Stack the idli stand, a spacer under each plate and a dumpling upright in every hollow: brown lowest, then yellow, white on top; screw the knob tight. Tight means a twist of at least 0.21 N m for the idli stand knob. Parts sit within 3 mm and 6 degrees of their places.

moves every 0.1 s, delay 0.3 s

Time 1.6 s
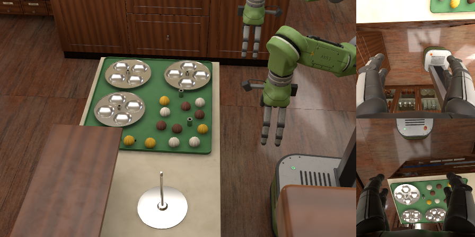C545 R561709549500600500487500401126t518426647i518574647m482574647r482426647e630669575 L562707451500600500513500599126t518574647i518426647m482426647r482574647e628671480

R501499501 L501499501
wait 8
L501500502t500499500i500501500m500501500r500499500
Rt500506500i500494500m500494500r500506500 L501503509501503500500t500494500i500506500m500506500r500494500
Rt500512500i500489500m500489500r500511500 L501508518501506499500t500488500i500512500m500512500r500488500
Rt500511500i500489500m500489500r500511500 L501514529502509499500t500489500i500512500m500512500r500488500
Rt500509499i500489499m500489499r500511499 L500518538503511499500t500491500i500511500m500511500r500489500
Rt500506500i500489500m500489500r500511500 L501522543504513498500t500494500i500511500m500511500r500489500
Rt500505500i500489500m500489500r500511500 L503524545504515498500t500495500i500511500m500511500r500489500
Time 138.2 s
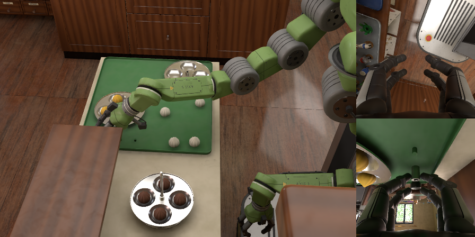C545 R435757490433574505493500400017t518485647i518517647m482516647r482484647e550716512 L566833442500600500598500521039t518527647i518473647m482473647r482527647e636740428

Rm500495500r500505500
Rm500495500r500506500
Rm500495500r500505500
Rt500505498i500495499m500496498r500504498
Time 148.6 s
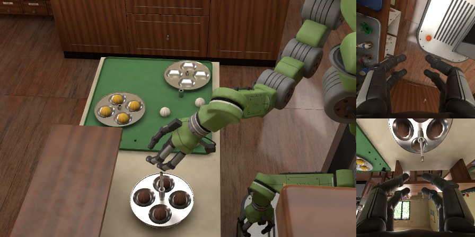C545 R483711431434575504493499400026t518479647i518521647m482521647r482479647e568702482 L566833442500600500598500521039t518527647i518473647m482473647r482527647e636740428

R485512551501501499500
R483516550501501499500
R481517548500502499500
R480518547
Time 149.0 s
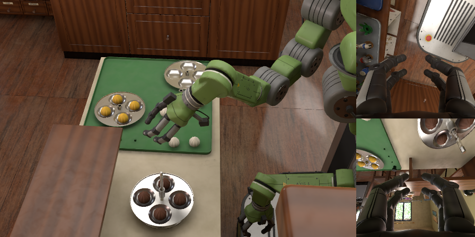C545 R479713454434575504492499400026t518479647i518521647m482521647r482479647e567711495 L566833442500600500598500521039t518527647i518473647m482473647r482527647e636740428

R479520546501501499500
R479521544
R478521544500501499500
R478521543e494506522
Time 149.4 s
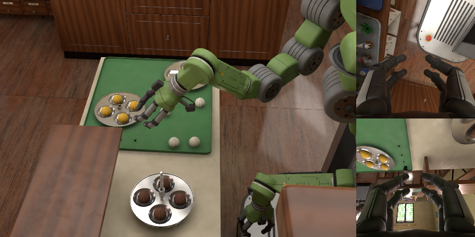C545 R472720473435576505491499400026t518479647i518521647m482521647r482479647e565716504 L566833442500600500598500521039t518527647i518473647m482473647r482527647e636740428

R478522543e494505521
R478522543500501499500e494505520
R478522542e491503519
R477521542
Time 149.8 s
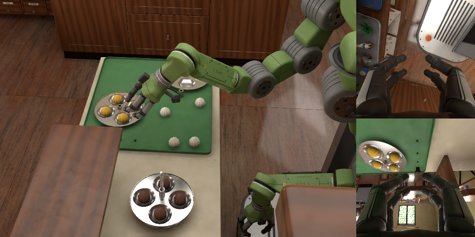C545 R460731494437578506490500401026t518479647i518521647m482521647r482479647e562720516 L566833442500600500598500521039t518527647i518473647m482473647r482527647e636740428

R478522541500500500500
R480519537
R486513527500501500500
R493507515
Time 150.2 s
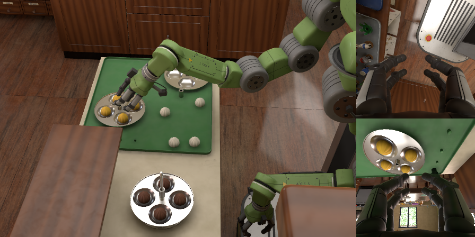C545 R450741513438578507489500401026t518479647i518521647m482521647r482479647e558721524 L566833442500600500598500521039t518527647i518473647m482473647r482527647e636740428

R497503508
R499502504
R499501503
hold
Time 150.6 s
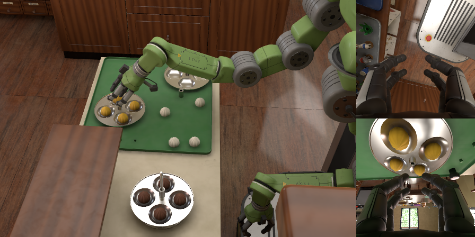C545 R444747524439579507488500401026t518479647i518521647m482521647r482479647e556721527 L566833442500600500598500521039t518527647i518473647m482473647r482527647e636740428

R500499501
R500499501
R501499501
hold
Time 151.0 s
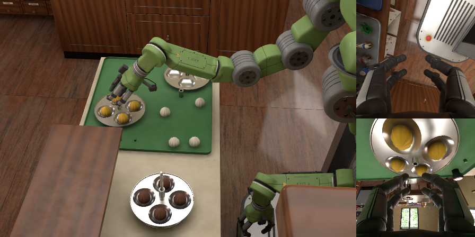C545 R444748525439579507488500401026t518479647i518521647m482521647r482479647e555721528 L566833442500600500598500521039t518527647i518473647m482473647r482527647e636740428

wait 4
R501499499
hold
hold
hold
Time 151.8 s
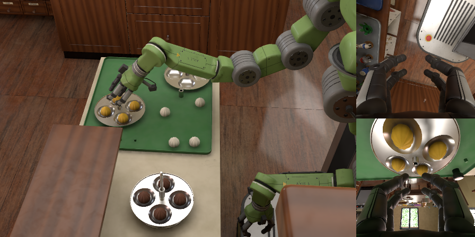C545 R443748525439579507488500401026t518479647i518521647m482521647r482479647e555721528 L566833442500600500598500521039t518527647i518473647m482473647r482527647e636740428

R501506500
R501512501500499500500
R501514501
R501514500
R501513500
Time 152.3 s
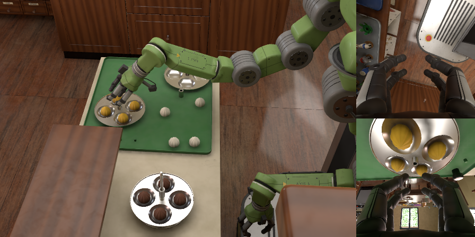C545 R443749524439579507488500401026t518479647i518521647m482521647r482479647e555721528 L566833442500600500598500521039t518527647i518473647m482473647r482527647e636740428

R501510500
R502506500
hold
hold
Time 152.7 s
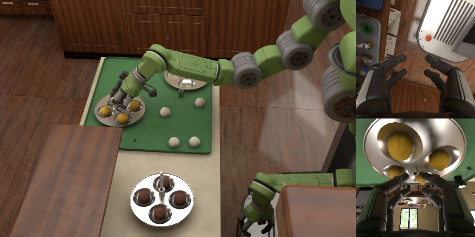C545 R443755525439579507489500401026t518479647i518521647m482521647r482479647e556723528 L566833442500600500598500521039t518527647i518473647m482473647r482527647e636740428

Rt500503500i500497500m500497500r500503500
Rt500505500i500495500m500495500r500505500
Rt500505500i500495500m500495500r500505500
Rt500505500i500495500m500495500r500505500
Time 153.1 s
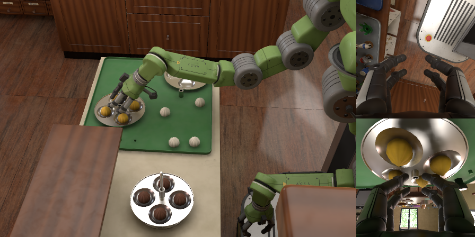C545 R444757524439579507489500401025t518480647i518521647m482521647r482479647e557724528 L566833442500600500598500521039t518527647i518473647m482473647r482527647e636740428

Rt500505500i500495500m500495500r500505500
Rt500505500i500495500m500495500r500505500
Rt500500499i500495500m500495500r500505500
Ri500500499m500495500r500505500
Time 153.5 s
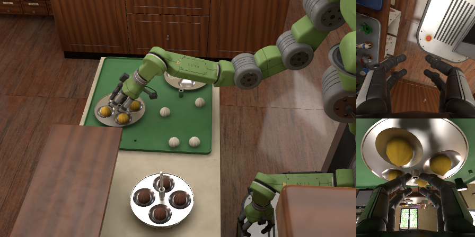C545 R444757525439579507489500401013t518486647i518515647m482515647r482485647e557724528 L566833442500600500598500521039t518527647i518473647m482473647r482527647e636740428

Rt500500499i500500499m500495500r500506500
Rm500495500r500506500
Ri500498499m500498499r500502499
Rt500505498i500491497m500493496r500507496
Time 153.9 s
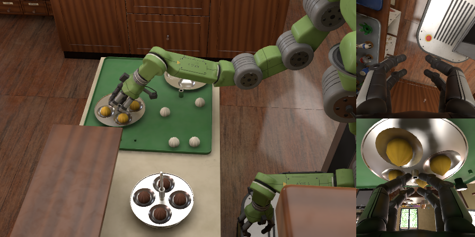C545 R444757524439579507489500401013t518485646i518514647m482509647r482491647e557724528 L566833442500600500598500521039t518527647i518473647m482473647r482527647e636740428

Rt500510496i500484494m500487493r500513493
Rt500512495i500481492m500484491r500516491
hold
Rt500512495m500484492r500516492
hold
Rr500515492
hold
R501498501
R501491501
R501483500
R501475500
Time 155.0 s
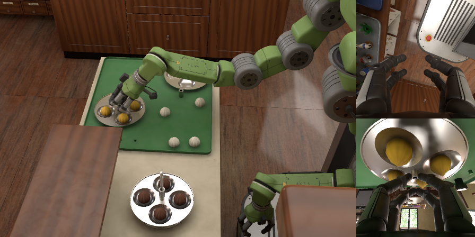C545 R444757524439579507489500401010t518487646i518512646m482506645r482495645e557724528 L566833442500600500598500521039t518527647i518473647m482473647r482527647e636740428

R502470500
R505469497
R511471492
R519475486500498500500
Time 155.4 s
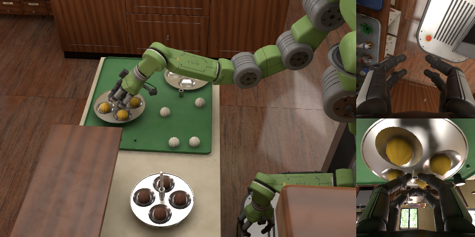C545 R444751525439579507489500401010t519486646i518512646m482506645r482495645e556722528 L566833442500600500598500521039t518527647i518473647m482473647r482527647e636740428

R526479480500496500500
R533479475500495499500
R538477472500495499500
R539477471500495500500
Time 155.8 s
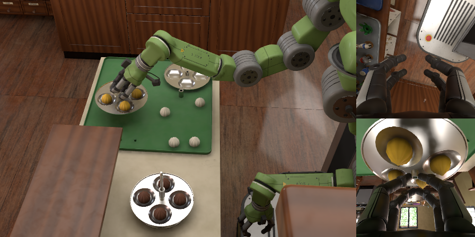C545 R449738520438578505491500400010t519486646i518512646m482506645r482495645e559721526 L566833442500600500598500521039t518527647i518473647m482473647r482527647e636740428

R539478470500495499500
R538478468500495499500
R537478466500495499500
R534480463500494499500
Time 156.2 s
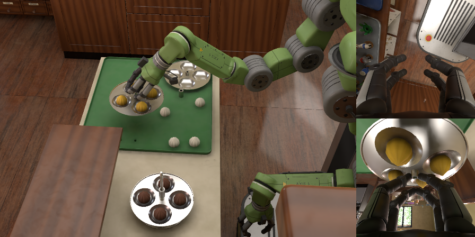C545 R465728508438578501499500400010t519486646i518512646m482506645r482495645e567723522 L566833442500600500598500521039t518527647i518473647m482473647r482527647e636740428

R530481459500494499500
R525483456500494499500
R521485453500494499500
R516487450500494500500
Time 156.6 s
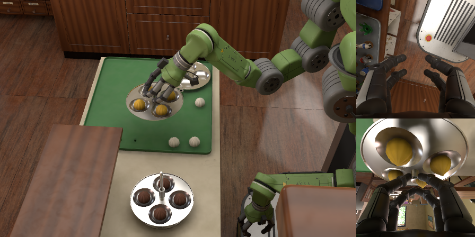C545 R479720494438578496506500400010t519486646i518512646m482506645r482495645e572722518 L566833442500600500598500521039t518527647i518473647m482473647r482527647e636740428

R511490449499494500500
R507492449499494500500
R503494449500495500500
R499496448500495500500
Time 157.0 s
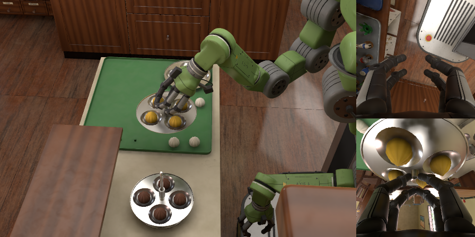C545 R487714473439579491514500401010t519486646i518512646m482506645r482495645e573717509 L566833442500600500598500521039t518527647i518473647m482473647r482527647e636740428

R496497448499494500500
R495498451499494500500
R495498455499495501500
R496498461499496501500
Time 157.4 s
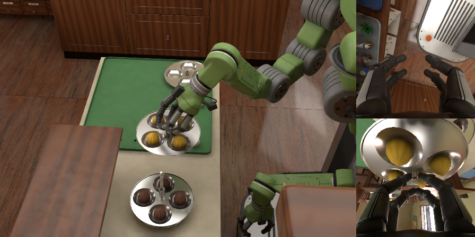C545 R488712450440579487522501402010t519486646i518512646m482506645r482495645e570712497 L566833442500600500598500521039t518527647i518473647m482473647r482527647e636740428

R497498468499497501500
R498498479499497501500
R499498489
R499498495
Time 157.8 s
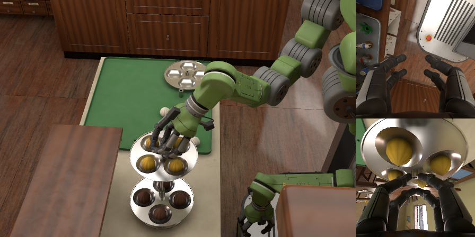C545 R485712429441579483529501404010t519486646i518512646m482506645r482495645e567705486 L566833442500600500598500521039t518527647i518473647m482473647r482527647e636740428

R500499497
R501499498
hold
hold
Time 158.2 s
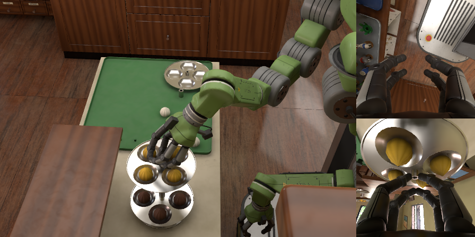C545 R484712422441579481531500405010t519486646i518512646m482506645r482495645e566702483 L566833442500600500598500521039t518527647i518473647m482473647r482527647e636740428

R501498501
hold
hold
hold
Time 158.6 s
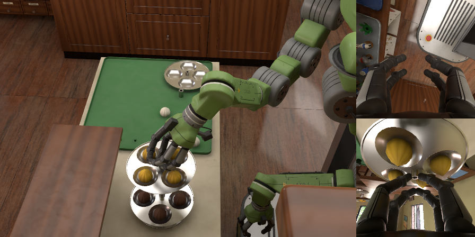C545 R484712421441579481531500405010t519486646i518512646m482506645r482495645e565701482 L566833442500600500598500521039t518527647i518473647m482473647r482527647e636740428

hold
R502498502
hold
hold
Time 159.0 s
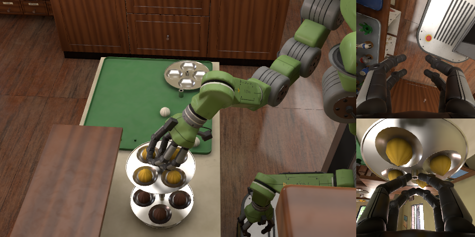C545 R484712421441579481531500405010t519486646i518512646m482506645r482495645e565701482 L566833442500600500598500521039t518527647i518473647m482473647r482527647e636740428

hold
R501504501500499500500
R501510501500498500500
R501513501500498500500
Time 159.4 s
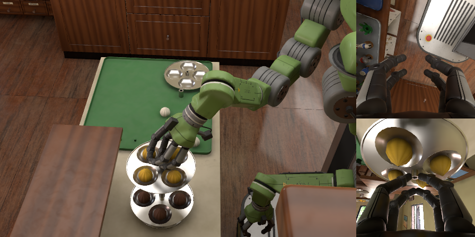C545 R484712421441579481531500405010t519486646i518512646m482506645r482495645e566702483 L566833442500600500598500521039t518527647i518473647m482473647r482527647e636740428

R501512501500498500500
R501508501
R501504500
R502501500
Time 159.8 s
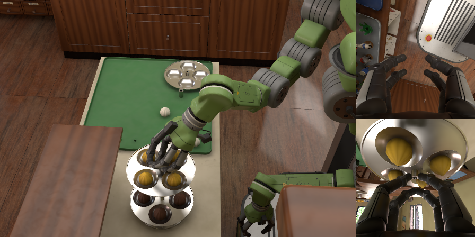C545 R484716421442579480533500406010t519486646i518512646m482506645r482495645e566704484 L566833442500600500598500521039t518527647i518473647m482473647r482527647e636740428

R503499500
R503499501
R502499503
hold
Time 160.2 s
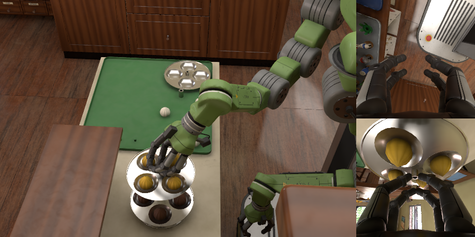C545 R484719421442579479534500406010t519486646i518512646m482506645r482495645e566706484 L566833442500600500598500521039t518527647i518473647m482473647r482527647e636740428

R500498502
R500500501
R501501500
hold
